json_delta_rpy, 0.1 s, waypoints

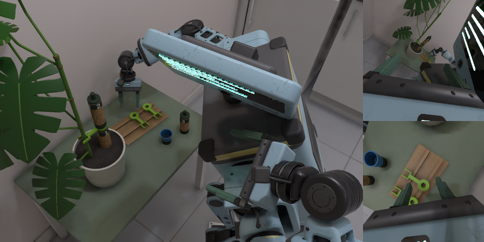R 523 -378 109, -5 41 -91, 100 8 -2, 61. L 157 256 677, 71 -52 -47, -34 -84 41, 110. Base. Camera 224 615 1226, 4 -64 -77, -100 -8 2

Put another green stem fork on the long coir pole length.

{"right": {"position": {"x": -8.1, "y": -18.3, "z": -30.5}, "rotation": {"roll": 1.4, "pitch": -1.4, "yaw": 9.3}}, "left": {"position": {"x": 0.2, "y": 0.0, "z": 0.0}}}
